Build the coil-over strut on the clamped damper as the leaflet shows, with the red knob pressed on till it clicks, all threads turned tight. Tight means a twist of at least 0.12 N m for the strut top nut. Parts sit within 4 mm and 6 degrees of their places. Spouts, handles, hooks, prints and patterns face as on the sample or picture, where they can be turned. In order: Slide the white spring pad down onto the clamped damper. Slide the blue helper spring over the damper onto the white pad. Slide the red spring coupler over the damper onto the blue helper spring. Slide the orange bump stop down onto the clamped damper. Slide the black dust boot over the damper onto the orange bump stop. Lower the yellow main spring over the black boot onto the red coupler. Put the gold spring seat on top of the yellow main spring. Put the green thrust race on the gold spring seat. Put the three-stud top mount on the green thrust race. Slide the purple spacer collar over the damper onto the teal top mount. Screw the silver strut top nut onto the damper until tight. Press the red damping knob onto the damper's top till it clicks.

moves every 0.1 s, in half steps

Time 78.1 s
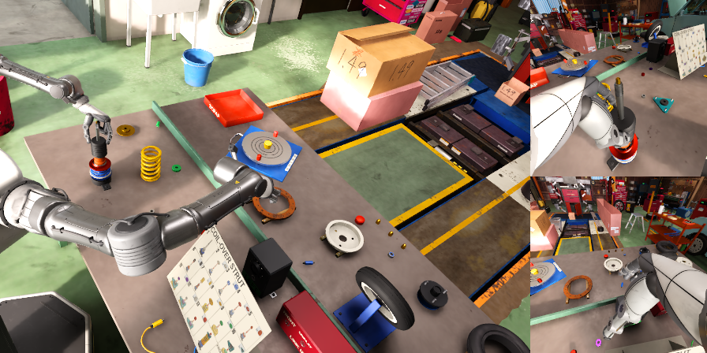C543 R540734477493587549600504506104t509490633i525612635m507613635r489613631e470685377 L392789567509587451402500481034t513485634i517416635m507452568r489453560e277725576

Lt500501500i500499500
hold
Li500499500
Lt500501500i500499500
Lt499502500i500497500
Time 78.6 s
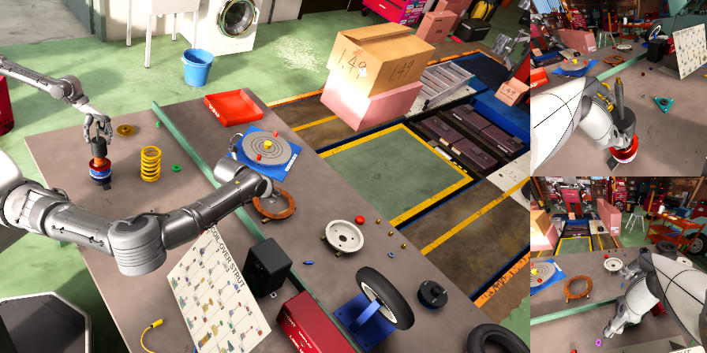C543 R540734477493587549600504506104t509490633i525612635m507613635r489613631e470685377 L392789567509587451402500481038t512487634i517414636m507452568r489453560e277725576

Lt499505500i500494500m500501504r500501503
Lm500501506r500501506
Lt500502500m500500506r500501506
Lt500499500i499499500m500500507r500501506
Lm500500506r500502505
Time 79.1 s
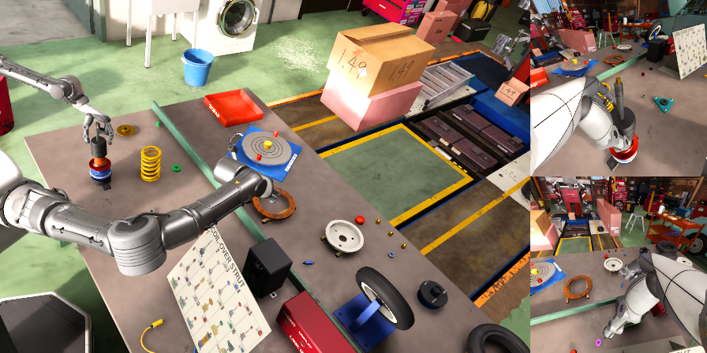C543 R540734477493587549600504506104t509490633i525612635m507613635r489613631e470685377 L392789567509587451402500481044t512490634i516408636m507453576r489455568e277725576

Lr500502504
Lm500500502
hold
L496498500
L496490502
L495480507
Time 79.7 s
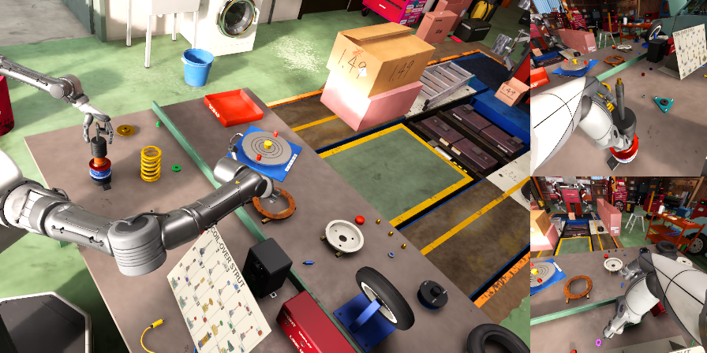C543 R540734477493587549600504506104t509490633i525612635m507613635r489613631e470685377 L392788568509587451402500481043t512490634i516408636m507453580r489457571e277725576

L495464515
L494450521
L492444523
L492444523
L494458517
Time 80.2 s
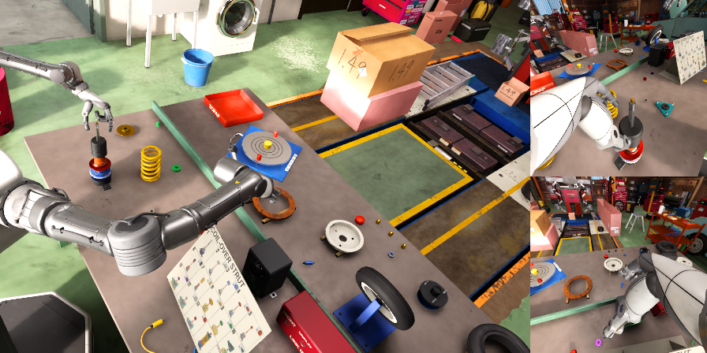C543 R540734477493587549600504506104t509490633i525612635m507613635r489613631e470685377 L391777573510587451402500481043t512490634i516408636m507453580r489457571e275721575

L495472511
L496486504
hold
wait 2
Lt500501500i501499500m500500501
Lt499505501i502494501m499499513
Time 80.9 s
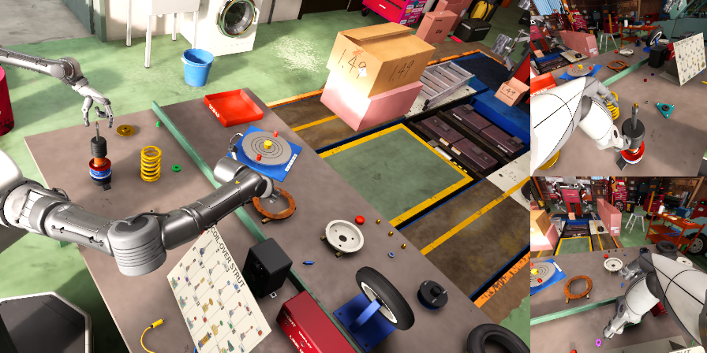C543 R540734477493587549600504506104t509490633i525612635m507613635r489613631e470685377 L391773574509587451402500481043t512490634i516408636m507453580r489457571e275720575

Lt498512501i505486501m498485538
Lt497517499i506486500m499461550
L496498498t498515498i507487498m501438540
Lm502454518
Li503495499m501472503
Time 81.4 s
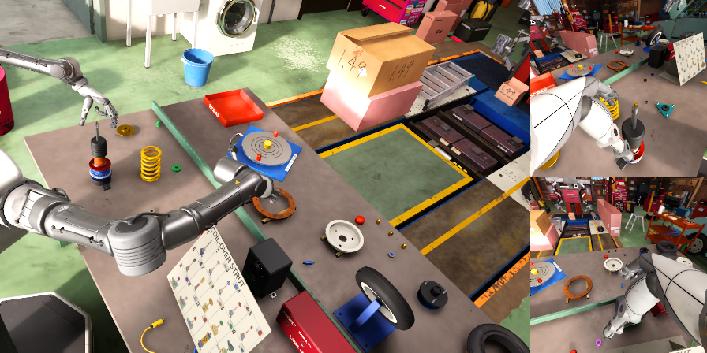C543 R540734477493587549600504506104t509490633i525612635m507613635r489613631e470685377 L390773574509587451402500481100t509509633i524389635m507398636r489457571e275720575

Lm500489500
hold
Lm500497500
L500500500t501496501i500504501m500504500
L506502503t500494502i500502501m500502500e517498504
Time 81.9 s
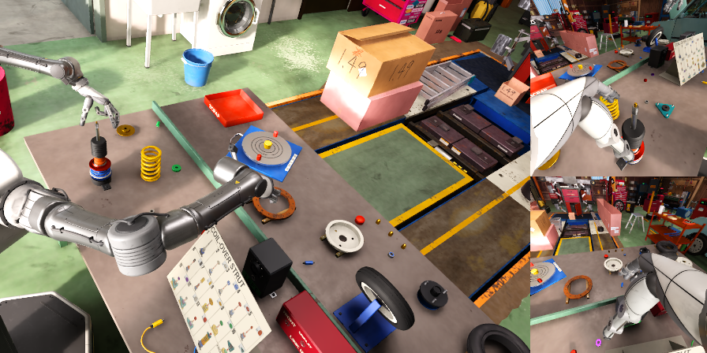C543 R540734477493587549600504506104t509490633i525612635m507613635r489613631e470685377 L391774574509587451402500481102t509508634i526390636m507390635r489457571e275720575

L519504510t500487503i500505502m500505501r500500498
L532508517502500500500t500499500i500501500m500501500r500500501
L546518522504500502500t499496501i500503501m500503500r500499500
L563524526506500501500t499491501i500504501m500506500r500499498
L577532529506500499500t500480502i500507501m500510500r500500497
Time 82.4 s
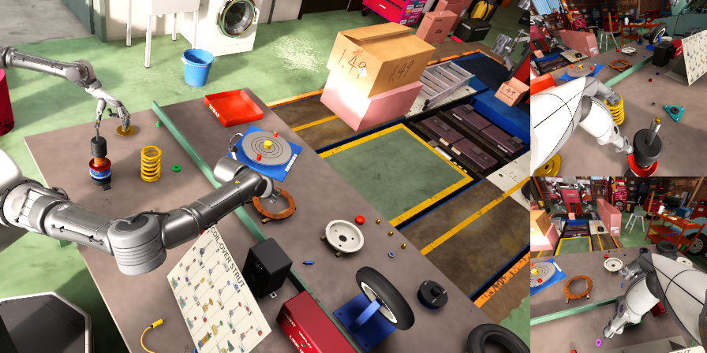C543 R540734477493587549600504506104t509490633i525612635m507613635r489613631e470684377 L401777579508588453402499481090t510500636i525395637m507394636r489456570e287722577

L585540530508500499500t499506498i500496498m500498499r500501501
L591546527508500499500i500494498e605528502
L595548525508498501500e610530493
L593548521508498501500e611532487
L584546518
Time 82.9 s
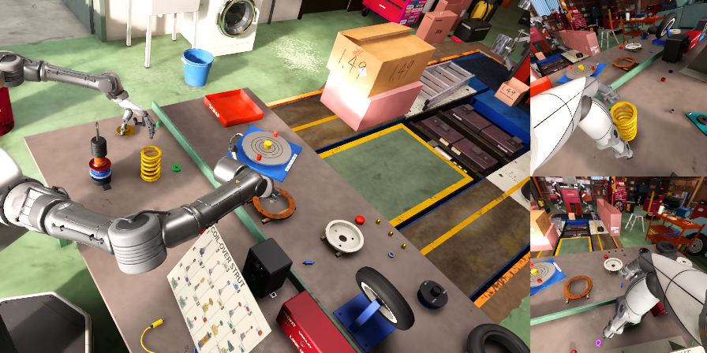C543 R540735477493587549600504506104t509490633i525612635m507613635r489613631e470683377 L427790587507590457402499482098t509506634i525392636m507392635r489457571e313730577

L570538513506500499500
L557528510
L539520508504498498500
L522512504
L510504503
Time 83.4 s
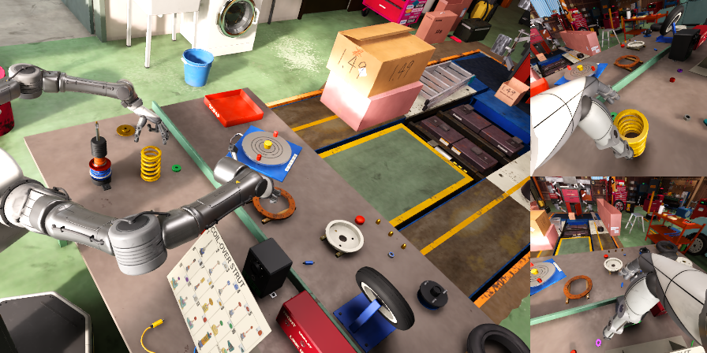C543 R540734477493587549600504506104t509490633i525612635m507613635r489613631e470684377 L439797589508591459402500481098t509506634i525392636m507392635r489457571e329737572

L504500500502500500500
L500500500
hold
hold
hold
L497502494
